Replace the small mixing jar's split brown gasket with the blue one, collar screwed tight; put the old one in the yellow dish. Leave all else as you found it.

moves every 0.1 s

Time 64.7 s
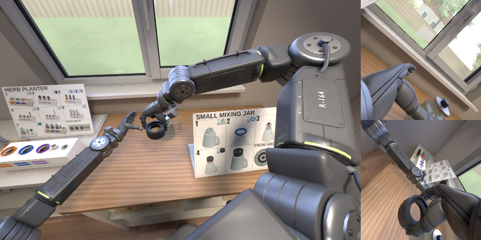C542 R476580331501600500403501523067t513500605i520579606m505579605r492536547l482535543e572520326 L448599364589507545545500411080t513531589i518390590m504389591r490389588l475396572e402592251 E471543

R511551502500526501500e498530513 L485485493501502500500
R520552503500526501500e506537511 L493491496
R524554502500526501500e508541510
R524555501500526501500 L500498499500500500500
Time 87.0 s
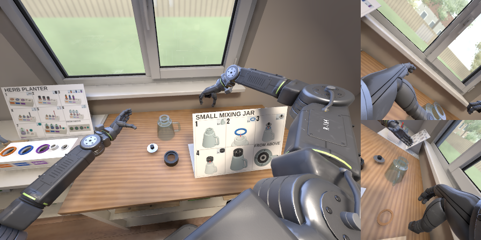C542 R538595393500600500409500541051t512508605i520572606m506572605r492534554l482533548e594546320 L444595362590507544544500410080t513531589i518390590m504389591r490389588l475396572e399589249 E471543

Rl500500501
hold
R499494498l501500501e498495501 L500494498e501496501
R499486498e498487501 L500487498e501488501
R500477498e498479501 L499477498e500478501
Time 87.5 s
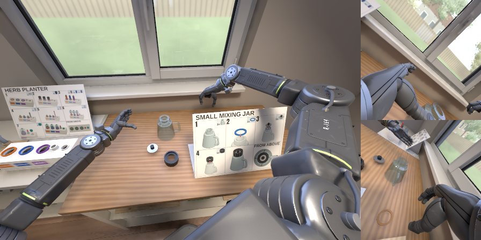C542 R537594393500600500409500542052t512507605i520572606m506572605r492534555l482533550e594545319 L444595362590507544544500410080t513531589i518390590m504389591r490389588l475396572e399589249 E471543

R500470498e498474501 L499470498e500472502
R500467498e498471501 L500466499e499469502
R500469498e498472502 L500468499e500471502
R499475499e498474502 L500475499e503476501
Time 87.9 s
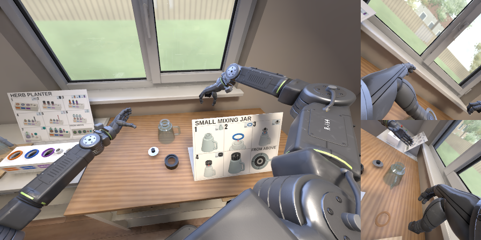C542 R538593393500600500409500542052t512507605i520572606m506572605r492534555l482533550e594545319 L444594362590507544544500410080t513531589i518390590m504389591r490389588l475396572e398588250 E471543

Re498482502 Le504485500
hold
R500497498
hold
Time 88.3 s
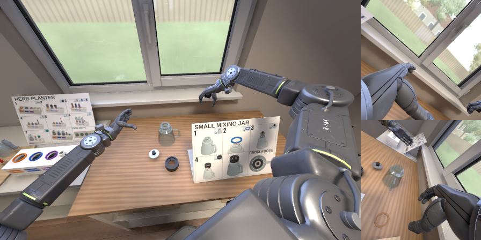C542 R538595393500600500409500542052t512507605i520572606m506572605r492534555l482533550e594546320 L444596362590507544544500410080t513531589i518390590m504389591r490389588l475396572e399589249 E471542

R500498498
hold
hold
B498498502
B493493509
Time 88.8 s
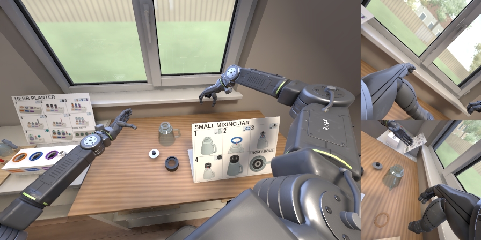C542 R538595393500600500409500542052t512507605i520572606m506572605r492534555l482533550e594546319 L444596362590507544544500410080t513531589i518390590m504389591r490389588l475396572e399589250 E471543

B487486519
B481479528
B475473536
B469467544
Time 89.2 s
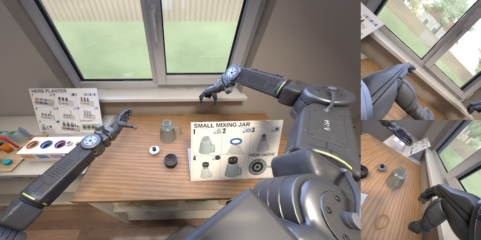C542 R538594392500600500409500542052t512507605i520572606m506572605r492534555l482533550e594546318 L445595362590507544544500410080t513531589i518390590m504389591r490389588l475396572e397589251 E471543

B464461551
B461456557
B458453561
B456450565
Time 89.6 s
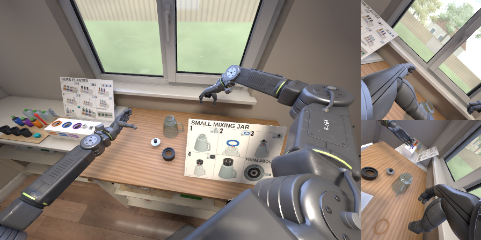C542 R538594393500600500409500542052t512507605i520572606m506572605r492534555l482533550e593546318 L444595362590507544544500410080t513531589i518390590m504389591r490389588l475396572e396589253 E471543

B455448567
B454447568
B454448568
B455449567
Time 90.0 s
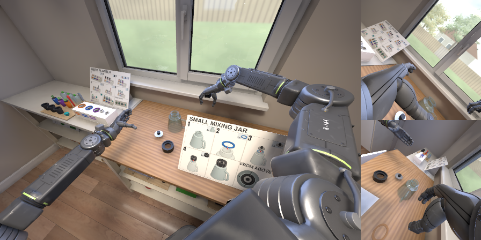C542 R538594393500600500409500542052t512507605i520572606m506572605r492534555l482533550e593546319 L444595362590507544544500410080t513531589i518390590m504389591r490389588l475396572e396589253 E471543

B457451563
B460455558
B464460553
B468465547
